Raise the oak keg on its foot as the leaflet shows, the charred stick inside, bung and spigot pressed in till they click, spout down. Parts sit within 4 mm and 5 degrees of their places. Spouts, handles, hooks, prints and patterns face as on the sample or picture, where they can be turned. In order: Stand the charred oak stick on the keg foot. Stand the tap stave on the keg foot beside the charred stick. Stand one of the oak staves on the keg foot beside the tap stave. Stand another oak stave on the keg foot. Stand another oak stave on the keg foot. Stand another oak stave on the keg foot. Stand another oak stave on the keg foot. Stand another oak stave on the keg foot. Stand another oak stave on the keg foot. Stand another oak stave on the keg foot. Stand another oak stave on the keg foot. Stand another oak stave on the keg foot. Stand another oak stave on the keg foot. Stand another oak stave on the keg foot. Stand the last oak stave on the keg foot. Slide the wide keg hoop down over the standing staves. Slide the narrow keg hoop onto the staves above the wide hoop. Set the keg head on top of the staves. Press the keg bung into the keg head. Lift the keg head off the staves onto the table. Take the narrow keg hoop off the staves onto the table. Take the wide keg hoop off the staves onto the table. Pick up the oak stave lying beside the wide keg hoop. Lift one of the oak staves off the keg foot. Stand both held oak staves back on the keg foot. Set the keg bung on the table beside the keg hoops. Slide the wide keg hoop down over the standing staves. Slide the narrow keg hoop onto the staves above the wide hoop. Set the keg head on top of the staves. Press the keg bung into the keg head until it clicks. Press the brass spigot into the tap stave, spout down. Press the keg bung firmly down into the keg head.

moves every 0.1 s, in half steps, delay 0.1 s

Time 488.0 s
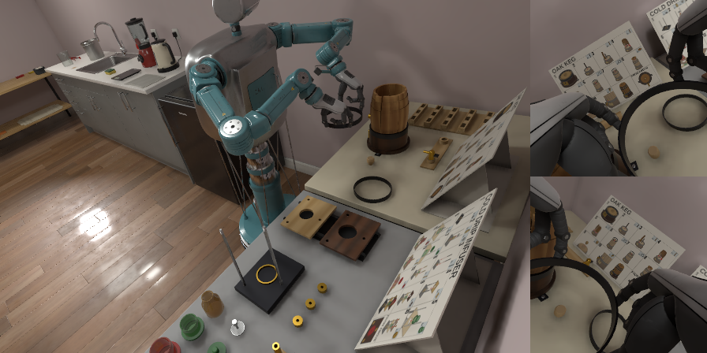C537 R539638498509598518588500453040t516504624i524586625m506533587e459608455 L557638527489598483416500555040t511494625i522412626m505467587e567592619

R558460545 L539460516t520488500i498508498
R567476549 L552474523t525489500i500512498
R576488554 L561486528t529489499i503514499
R581496556502498499500e572484556 L564494531497498499500t531488498i505515500
R582496558 L566496530
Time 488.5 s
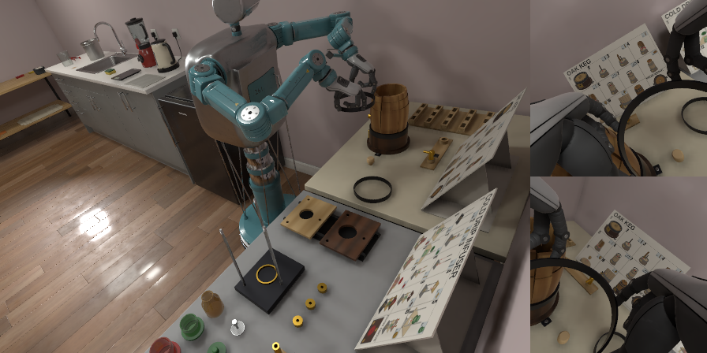C537 R555631506509598518589501454040t515505623i524586625m506533587e476604465 L572632536488598483416499555039t514495625i520415624m505467587e566590632

R581498560 L565496528
R583498564t502503501i496500500 L565498528496498502500
R585498563503498496500t504505502i494499500 L566498530496496502500
R582496562t508507502i493498500 L565498528e495498521
R576498558t519508503i498495501e549472576 L563500527e495494516
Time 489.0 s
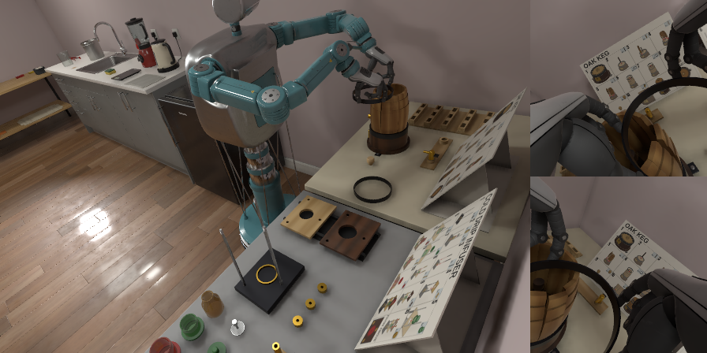C537 R578632517508598518590501455040t504506624i516588625m506533587e490600481 L594632548489598483416499554036t524495625i523421625m505467587e564590642

R569498553t523510502i503493501e541462569 L556498523
R556496546t524512501i509490501e532460560 L544498516
R545496540e525466555 L531498509
R533494535e517474543 L518496500
R522494531t519511500i501496499e512484532 L508496494496498502500
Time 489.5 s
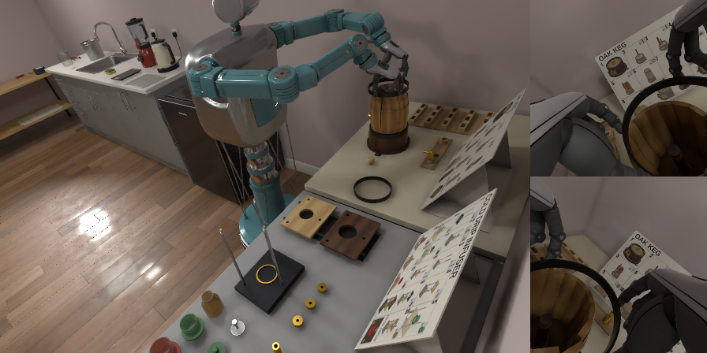C537 R590632523508598518589501455039t508507625i522588626m506533587e498591495 L606632556489598483415499553035t525495625i522421624m505467587e563589645

Rt524511500i499494498e507492519
R507496523503498496500t529510499i498492498
R504496522t531510499i499488498
Rt531510498i500487499
R503496525t531510498i501488501 L488498484
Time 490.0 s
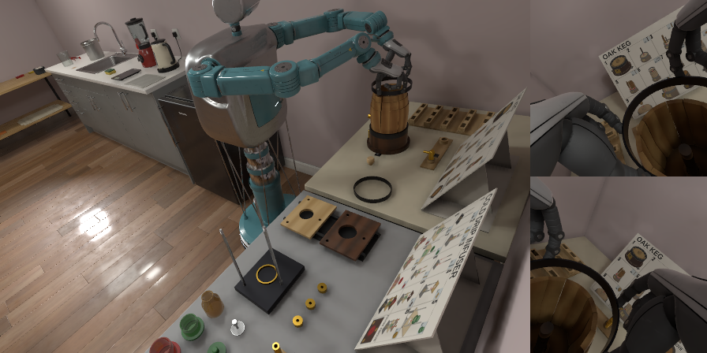C537 R591632524508598517590501456037t512507625i520584624m506533587e498590496 L608632556489598483415499553035t524494625i522421625m505467587e563589645

R503500528 L484502486496500500500
R500504531504502496500e501498506 L481504485
R496508533e502496504 L479506486
R498508532e501496506 L479508486i498489501
R502510530e504500512 L480512483i496485500
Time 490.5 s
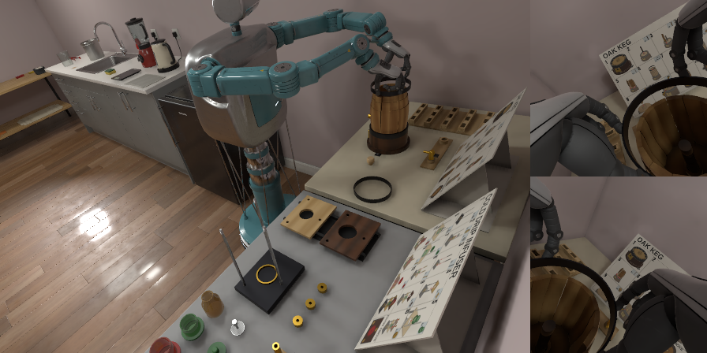C537 R590633525509598517590499456037t515505625i520580625m506533587e498590494 L607634558490598483415500553035t523494625i522420625m505467587e563590647

R503510528 L484512481i495484499
R503512528t501513500i502508500 L488512479i498490499
R505514529t496511499i504513499 L489510478i502501501
R509512531t495509499i505515499 L494508483i502503501
R511512530i507504499 L500506491
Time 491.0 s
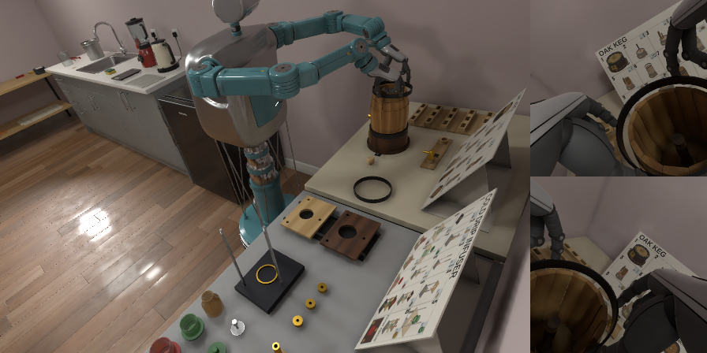C537 R591636526510598518589499455034t510516624i519595624m506533587e498591496 L606638557489598483415500553043t525493625i516402624m505467587e563591647

R512506530t504504500i508492501 L504502494497498499500t511489498
R512504530t506502501i507487502 L505498493t505488499
Lt502488499
Lt501487500
R495502518 L493496486t504487499
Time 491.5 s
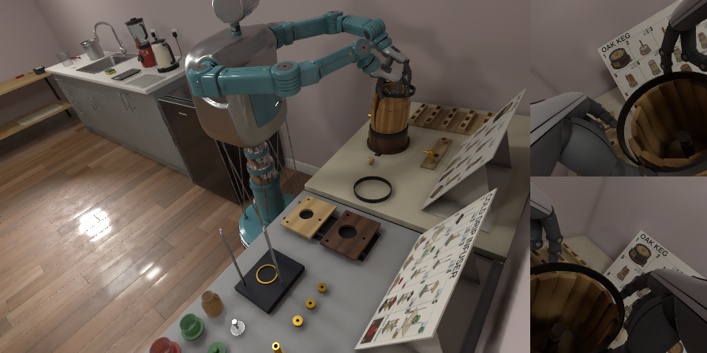C537 R593638528510598518588499453036t509517624i523601623m506533587e500592500 L607639558489598482415500552043t524494625i518405625m505467587e562592647

R490502512t503502500i504487502 L490496485t505487500
R489502510t502505500 L491498487t505487500
Rt501508499 Lt504487500
Lt503487500
R500500500500500500500t501504500 L500500500500500500500t501486500
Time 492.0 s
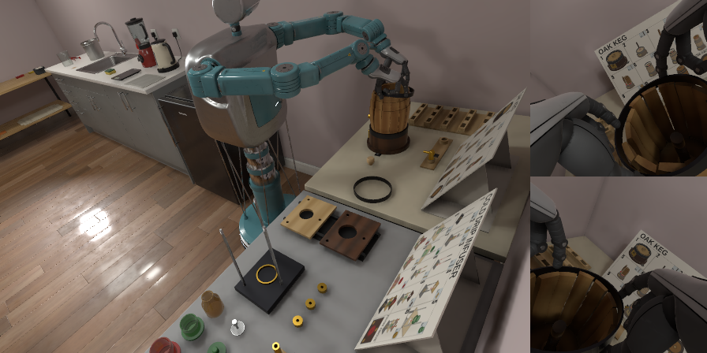C537 R592638528511598518589499454031t510521624i524600623m506533587e499592498 L606639557489598482415500553042t518493625i519406625m505467587e562592647

Lt499485499
Lt498486499
Ri503494501 Lt498487499
Ri504495501 Lt500488499
Ri505495500
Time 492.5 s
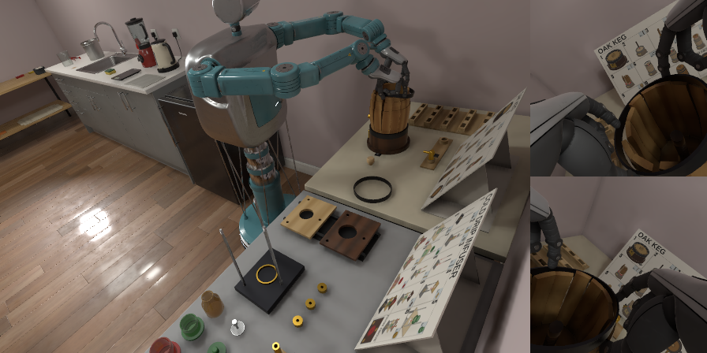C537 R592638527511598518588499452026t511523625i526593625m506533587e499592497 L606639557489598483415500553031t509483625i519406625m505467587e562592647

R499500512i505495500 L500496496
R495504521500490500500 L499494489
R491506527500486500500i504495501 L499492485497498499500
R495504525i504494501 L499492485
R497502521503492501500i505492501
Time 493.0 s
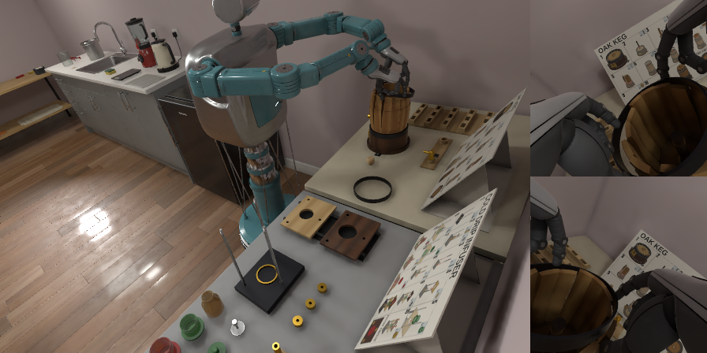C537 R591639528510598517589499455027t511523625i528597624m506533587e499593497 L606639557489598483415500552033t502484624i519406625m505467587e563592646

hold
hold
R498498519 L499492489t511488500
R498496519 L499490489
R498492519 L497486490
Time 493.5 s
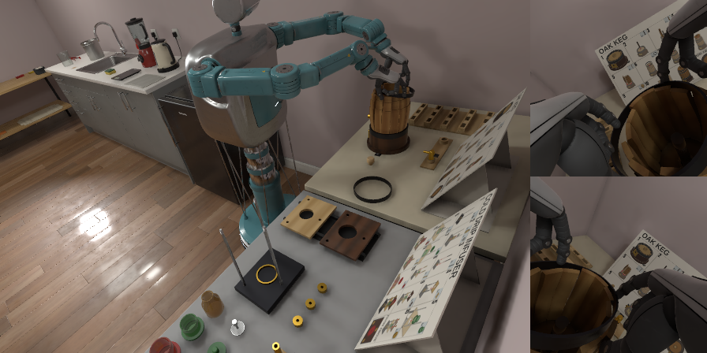C537 R591638528510598518589499455028t512523625i528597624m506533587e499592497 L606639557489598483415500552034t500486623i519406625m505467587e563592646

R497490517502492499500 L497484490
R496488515503490496500 L497482490496498497500
R495488513503488496500 L497482490498496496500
R495490512504488494500 L495484489499492494500
R492494511503488492500 L493484490500486491500
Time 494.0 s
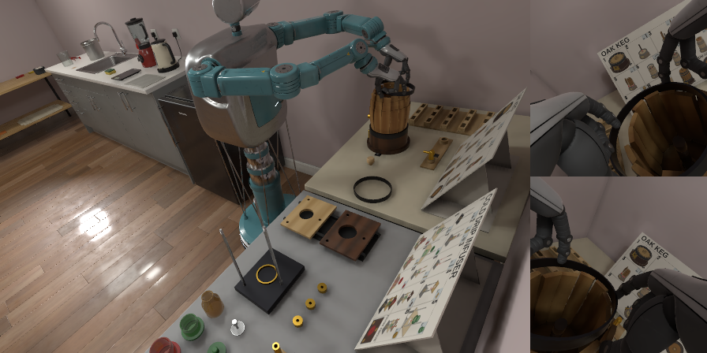C537 R591636528511598518590498457027t512523625i528597624m506533587e498592494 L606636557492598483414502551034t500486623i519406625m505467587e563591646

R488498512504488489500 L491486491500484491500
R487500511505488491500 L490488489500486491500
R487500511505488491500 L492490488500488491500
R488500512504488494500 L492492488501490493500
R491500513502490495500 L493492490500492496500
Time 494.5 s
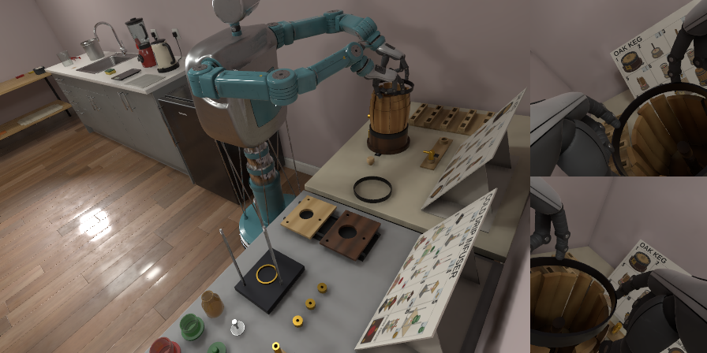C537 R588636526518596521591491460027t512523625i528597624m506533587e495594487 L604634557502599485409508540033t499485623i519406625m505467587e563591646

R495500516503490496500 L495492489498494496500
L497494490498496496500
R497500517
L497496490
hold
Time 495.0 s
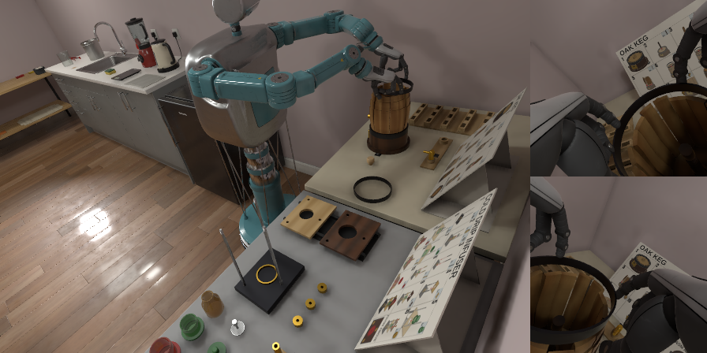C537 R588636526519596522592490461027t511523625i528597624m506533587e494595486 L604634557504599485408510537033t499485623i519406625m505467587e563591645

hold
hold
hold
hold
hold
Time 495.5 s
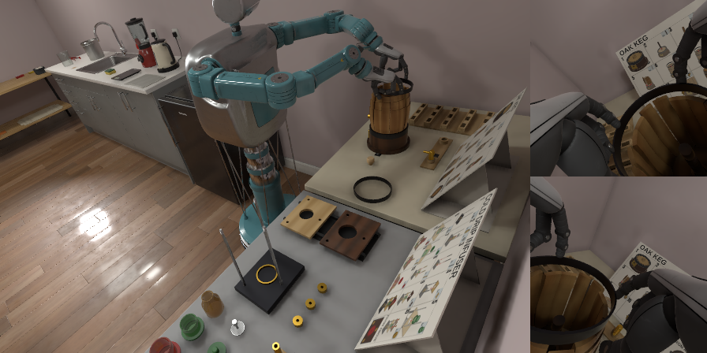C537 R588636526519596522592490461027t511523625i528597624m506533587e494595486 L604634557504599485408510538033t499485623i519406625m505467587e563591645

hold
hold
hold
hold
R496498515 L497496490498494501500
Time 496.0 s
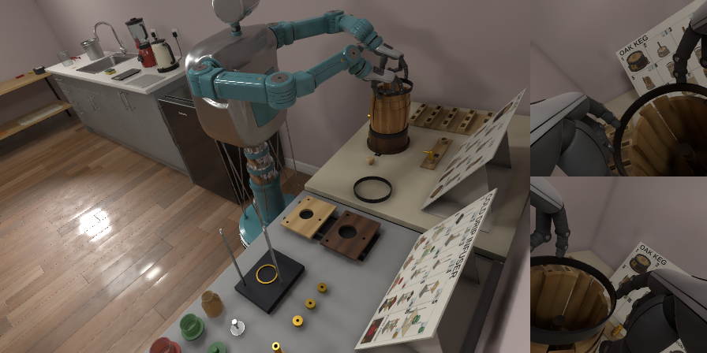C537 R588636526519596522592490461027t511523625i528597624m506533587e494595486 L604634557504599485408510538033t499485623i519406625m505467587e563591645

R493498512501490497500 L495496489498490501500
R491500509501488497500 L494496487497488499500
R489502510502486499500 L494496487497486499500
R492502511 L495498489497486499500
R493502512500488500500 L496500491497486499500
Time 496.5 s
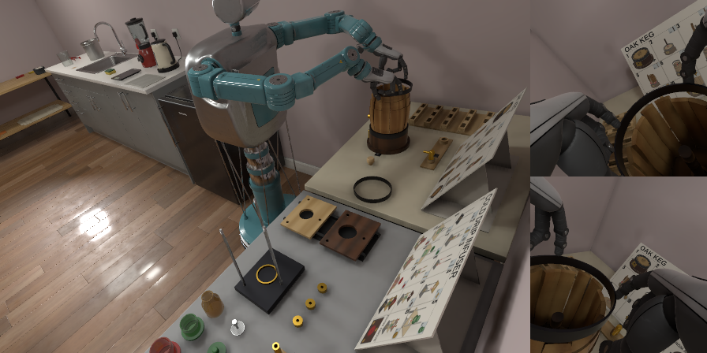C537 R587636524519596522593490464027t511523625i528596624m506533587e492595483 L603634556506599486404509528032t499483623i519406625m505467587e564591643

R495504516 L498500492498484501500
R495504516502490499500 L498502492498484501500
R495504516 L496500491497486499500
R492500515 L493498490497490499500
R490498516 L493498490498492501500
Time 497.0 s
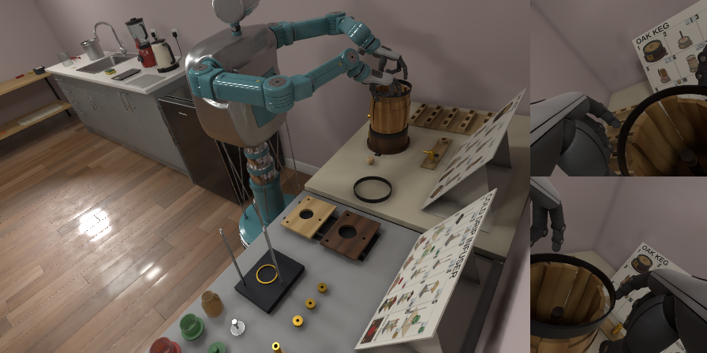C537 R586637524519596523593490466027t511523625i528596624m506533587e491596482 L603635557507599486402509517030t498481623i519406625m505467587e564592641

R489498514 L492498488498494501500
R492500515 L492498488
R495500516 L492498488499498498500
R495504518503492496500 L495500489500498496500
R495508518503492492500 L495502489501498493500e504496489
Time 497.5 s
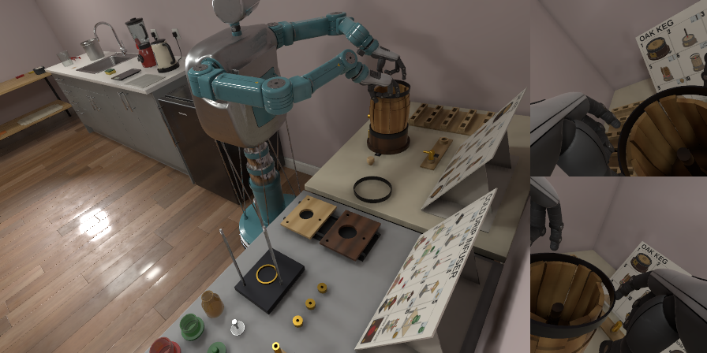C537 R584637523519596523593490466027t511523625i528596624m506533587e490597480 L601635556508599487401510514029t498480622i519406625m505467587e565592639

R495512518503492492500e494508492 L496502488501500493500
R495510518503492492500 L496500488501500493500
L497500490
R497502517
hold
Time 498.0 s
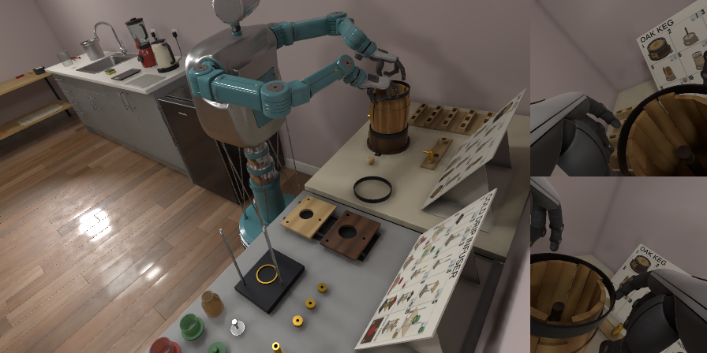C537 R584639523524594524593485465027t511523625i528596624m506533587e489598478 L601636556512599489402514514028t498480622i519406625m505467587e565592639

hold
R500502518 L500498491496498497500
R503502519501492497500 L503498492
R504504521500492496500 L505500493498500496500
R505502520500492496500 L505498493498500496500
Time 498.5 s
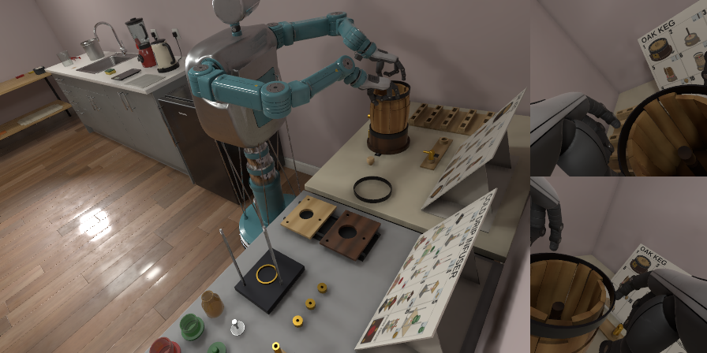C537 R585640524525594524593484466027t511523625i528596624m506533587e489599479 L602636556514598489402515514028t498480622i519406625m505467587e565592639

R505502520 L505498491498500496500
R504500521501492497500 L505498491
R501500520
L497498490
R494498519 L491496491
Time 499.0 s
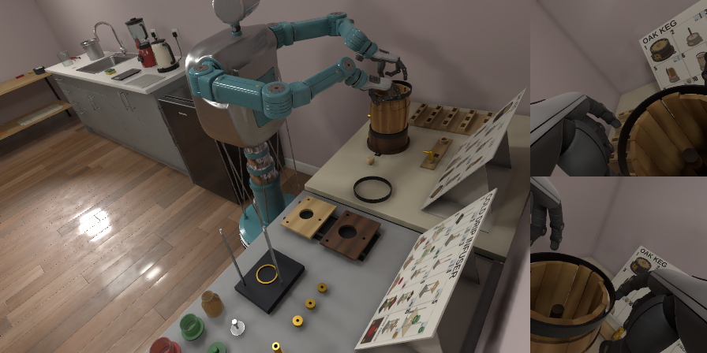C537 R586641524526594523592482466026t511523625i528595624m506533587e490600480 L603637557515598489402517514028t498480622i519406625m505467587e565592639

R487498520 L488496493
R483498520 L485496492
R485498519 L485498492
R487498520 L488498490
R490498521 L491498491497498499500
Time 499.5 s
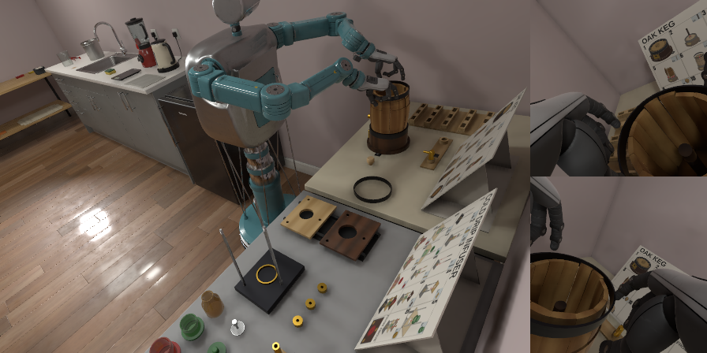C537 R583641524527594523592482466026t511523625i528595624m506533587e488600478 L600637557515598489403517515028t498480622i519406625m505467587e565592640

R494498519
hold
R502500517 L501498488
R505502515 L505498487
R505502515 L506500486
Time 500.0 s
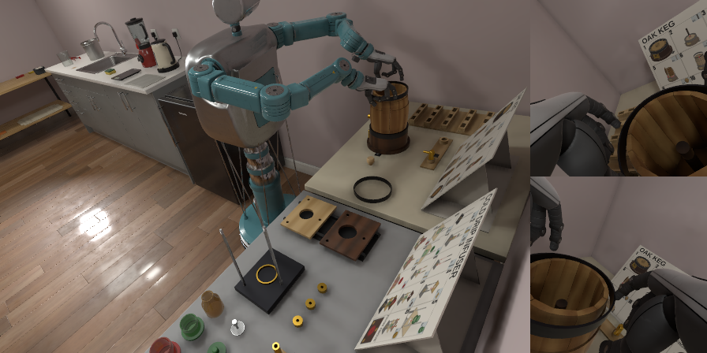C537 R583641524527594523592482466026t511523625i528595624m506533587e488600478 L600637557516598489402517514028t498479622i519406625m505467587e565593639

R503502514 L505500487
R501500515
R500500518
L499496489
hold
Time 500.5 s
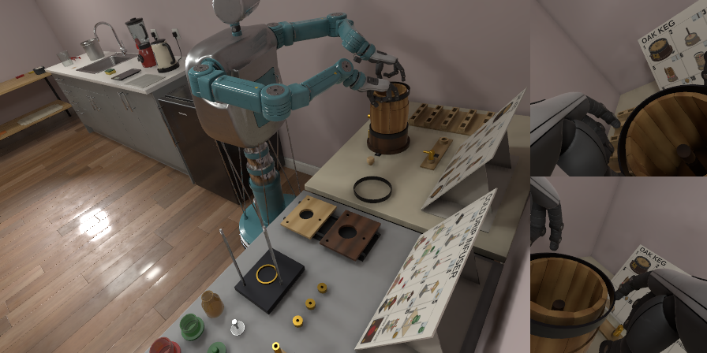C537 R584641524527594523592482466026t511523625i528595624m506533587e489601478 L601637556516598489402517514028t498479622i519406625m505467587e565593639

hold
R498500519 L500500491497498499500
R498504519 L500502491497496499500
R497508517499490498500 L498506492496492500500
R497510517 L498510492496490500500
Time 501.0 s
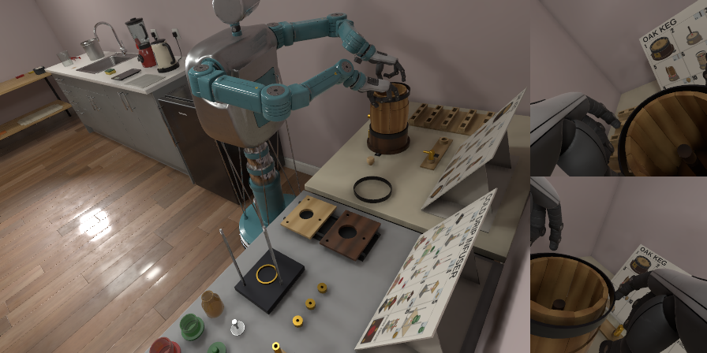C537 R584643523527594523592482466026t511523625i528595624m506533587e488601478 L602639557516598489402517510028t498479622i519406625m505467587e565594639

R497512517500488500500 L500512491497490499500
R497514517 L500514491497490499500
R497516517 L500514491497490499500
R497516517501490497500 L500514491497490499500
R499516516 L498514492497492499500
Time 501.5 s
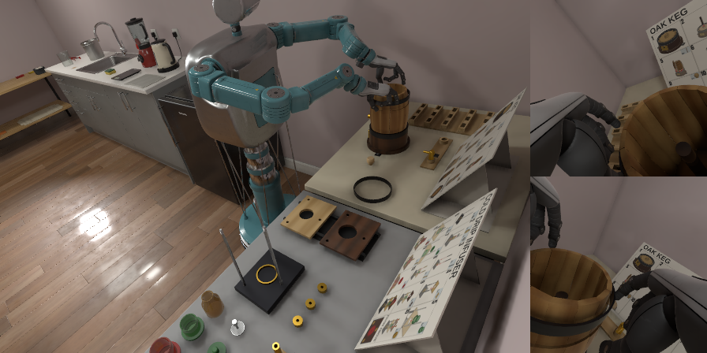C537 R584646524526594523593482468026t511523625i528595624m506533587e488603479 L602643557517598490402518503026t498478622i519406625m505467587e565596636

R498516514500490500500 L498512492497494499500
R497514517 L499512494
R498514519 L501514493
R499514521 L499514494
R497514521 L499514494
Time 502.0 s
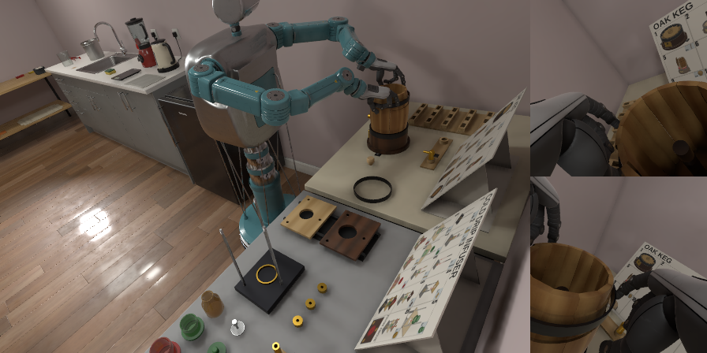C537 R585648523527593523593481469027t511523625i528597624m506533587e488605479 L602645557518598489402518501022t500473622i519406625m505467587e565597635

R497512521
hold
hold
hold
R496504524 L496500493
R497498526 L497496495
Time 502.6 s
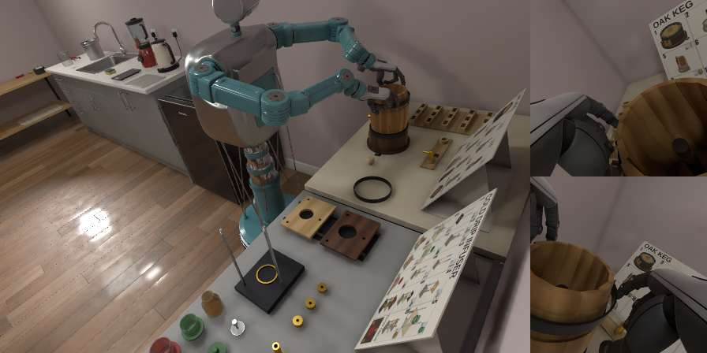C537 R585649523527593523593481469027t512523625i528597624m506533587e487605479 L602645557518598490402518500021t500472622i519406625m505467587e565597636

R497494526e506486504 L500490496e502490495
R497492526 L498486496
R497494526 L497486495
R497496526 L497490495
L499494494
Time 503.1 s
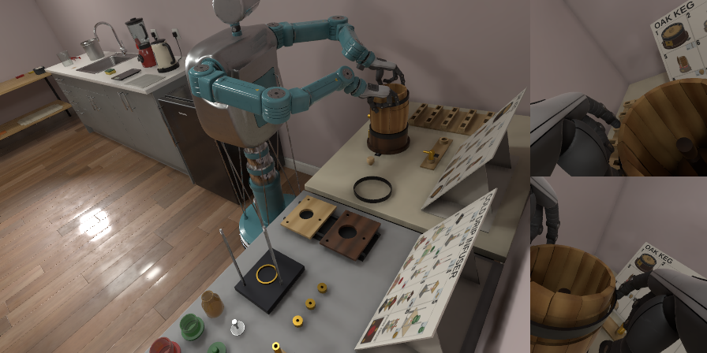C537 R585647524526594523593481469027t512523625i528597624m506533587e488603479 L602644558518598490402518501024t499476622i519406625m505467587e565596637

R495502522 L501498493
R495506522 L500502491498498501500
R496510520 L498504492
R496510520 L497506490
R497510521 L498508492
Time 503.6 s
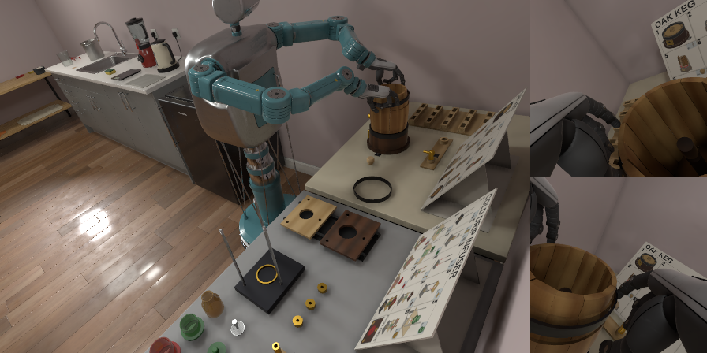C537 R585648524527594523593481469028t511523625i528599624m506533587e488604479 L602645558517598490402518500023t500475622i519406625m505467587e565596637

hold
R497506521
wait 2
R495500522 L498500492498500501500
R494496523500490504500 L496498493496500502500
R495494521498490505500 L497498490495500503500
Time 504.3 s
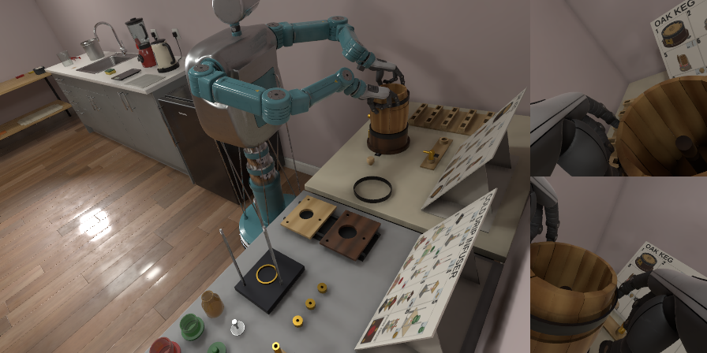C537 R585649524527594523593481469028t512523625i528599624m506533587e488604479 L602645558517598490401517500022t500474622i519406625m505467587e565596637

R495496518498492505500 L498498487496500504500
R497500517 L500500487
R502502517 L502500486
R504502521 L504500489
R503502523 L504502494
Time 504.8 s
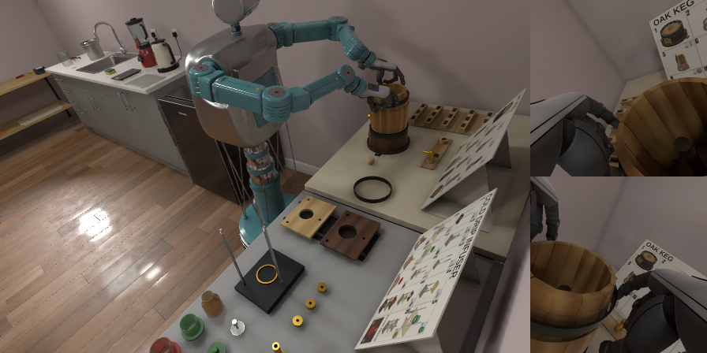C537 R585648523524595522594484469027t511523625i528596624m506533587e489603480 L602645558514598488401514500023t500474622i519406625m505467587e565597637

R502502526 L503502496
R498504528 L500502496
R495506527 L496504496
R493506526 L494504496
R491508522503490501500 L492504493499498498500
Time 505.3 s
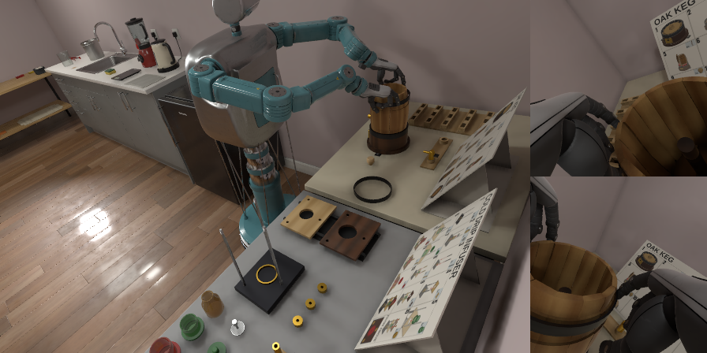C537 R585648524525595522593483468028t511523625i528598624m506533587e489603480 L602645559514598488401514500022t500473622i519406625m505467587e565597638

R490510521504490498500 L493504490500498496500
R494512519 L494504487502500495500
R496512520504490498500 L498506487
R499510521502490499500
R500510522 L501506493
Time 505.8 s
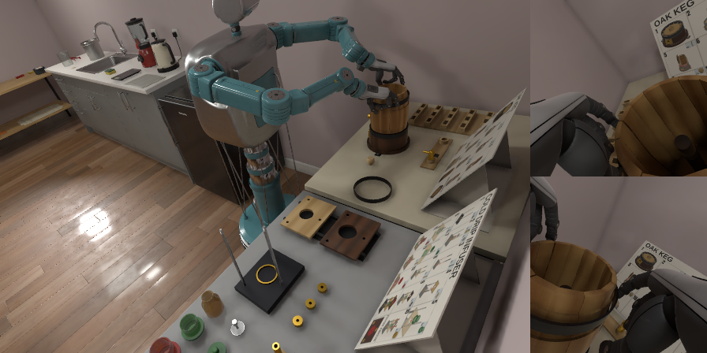C537 R584649524527593523593481468028t512523625i528599624m506533587e488605479 L602646558517598489401517500022t500473622i519406625m505467587e565597637

L498506492499500498500
hold
R495506522
L498504492
hold
R495502522 L498500492
R495498522 L498496492
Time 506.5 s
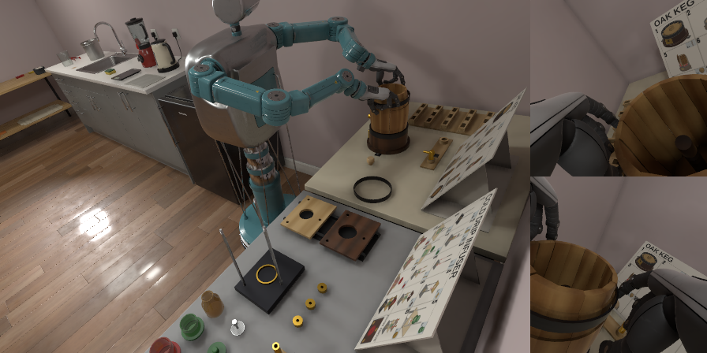C537 R585649524527593523593481468028t512523625i528599623m506533587e488605479 L602646558518598490402518500021t501473622i519406625m505467587e565597637

R495492522 L498492492
R497490521 L498486492
R497486521 L497482490
R497484521 L499482489
R496484520 L499482489
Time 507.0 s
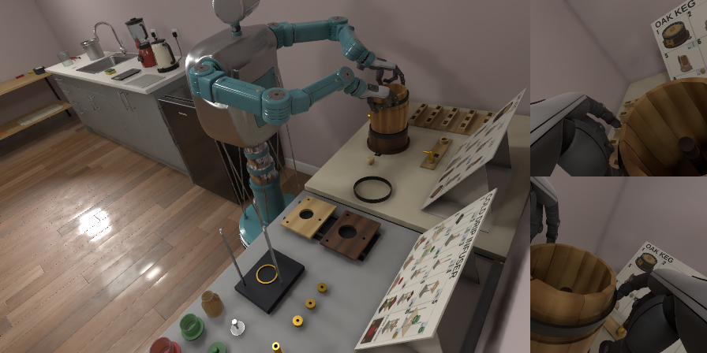C537 R585647524526594523593482469027t511523625i527596624m506533587e488604479 L602644559518598490402518500024t499475622i519406625m505467587e565596637

R498488519 L499486489
R498492519 L497490490
R499494521 L497492490
hold
hold
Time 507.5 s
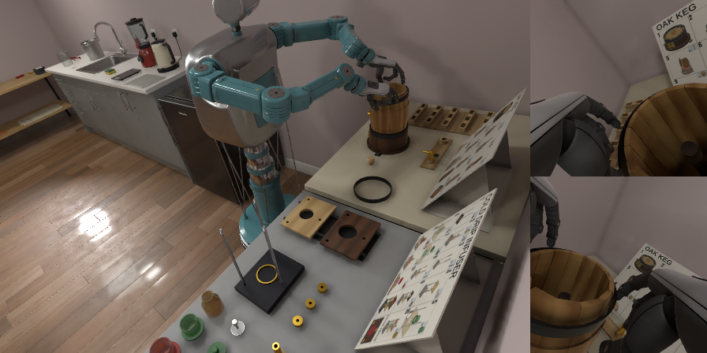C537 R585645524526594523593482469026t511523625i527595624m506533587e488603479 L602642559518598490402518501024t499476622i519406625m505467587e565596637

R496498520
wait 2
R498498519500492500500 L500498487496498502500
R500498518499492503500 L500500487
R500498518497490504500 L500504487496500504500
R500500518497490504500 L501506488495500507500
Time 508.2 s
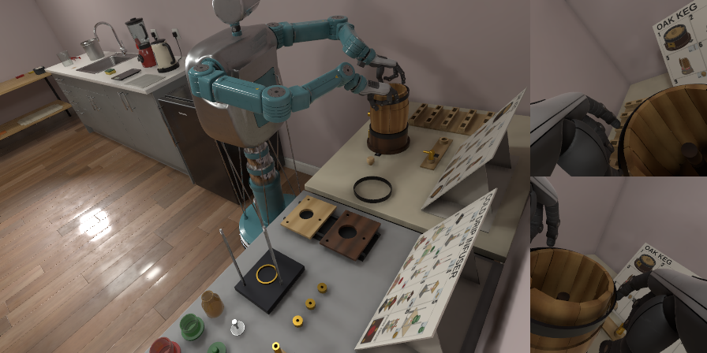C537 R585645524524595522594483469026t511523625i527595624m506533587e489602480 L602642558516598489401516500024t499475622i519406625m505467587e565596637

R500500518497492504500e509486509 L501508488495498507500
R500502518498492505500 L500508487494498505500
R500502518 L498508487
R498502519 L498508487496500502500e502498495
R498502519 L496506488
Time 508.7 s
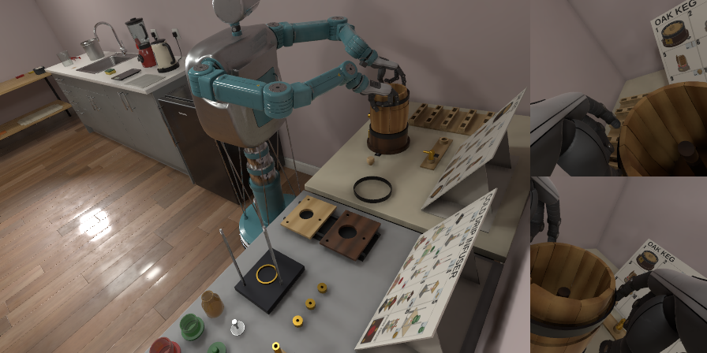C537 R585647524520596520594487470025t511523625i527594625m506533587e490600481 L603645558512598487401512500023t498475622i519406625m505467587e565596638

R498502519 L496504488
R498502519 L496504488
R498502519 L497506490
hold
R498500519500492500500
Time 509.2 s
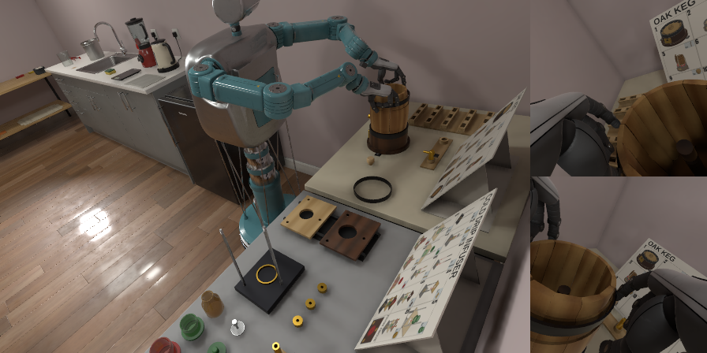C537 R585647523521596520594486470026t511523625i527595625m506533587e490601481 L603645558512598486401512500022t499473622i519406625m505467587e565596638

L496504488
R498500519
hold
R497498517 L496504493
R498498514 L496502496
R499496507 L496502500
